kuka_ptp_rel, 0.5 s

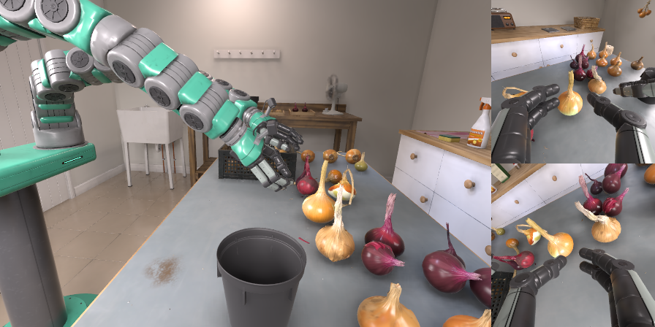R joints 8 19 -7 16 52 6 66, 943 -142 150, 71 21 -67, -7 -93 -37, 18, tips 0 -18 146, 12 17 146, -12 17 146. L joints -44 22 29 8 53 13 1, 963 -1 196, 74 -54 -40, -59 -81 1, 40, tips 0 29 145, 12 -28 146, -12 -28 146. Camera 915 -699 347, -11 95 -29, 99 12 2

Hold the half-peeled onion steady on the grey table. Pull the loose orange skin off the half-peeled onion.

R: PTP_REL {A1 -1.00, A2 3.52, A3 0.15, A4 -3.40, A5 -14.22, A6 0.03, A7 16.18}
R: GRIP(18.1)
L: PTP_REL {A1 2.55, A2 3.38, A3 -3.29, A4 -2.30, A5 6.72, A6 0.83, A7 4.23}
L: GRIP(40.5)
